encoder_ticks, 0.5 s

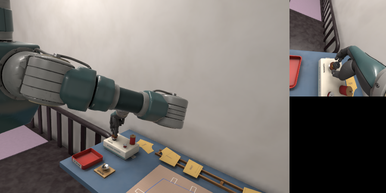R joints 70 44 -92 99 61 -41 18, 548 -53 981, 0 0 -100, 69 72 0, 34, tips 15 22 124, 23 71 126, 6 71 125, -10 40 66, -21 38 58. Torso joints 850. Base. Camera -248 -533 1471, 88 37 -29, 41 -90 11
2839,2548,997,3178,2743,1585,2251,34,15,22,124,23,71,126,6,71,125,-10,40,66,-21,38,58,850,0,0,2048

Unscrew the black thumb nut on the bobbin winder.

2661,2437,1190,3245,2318,1129,2911,34,15,22,124,23,71,126,6,71,125,-10,40,66,-21,39,59,850,0,0,2048
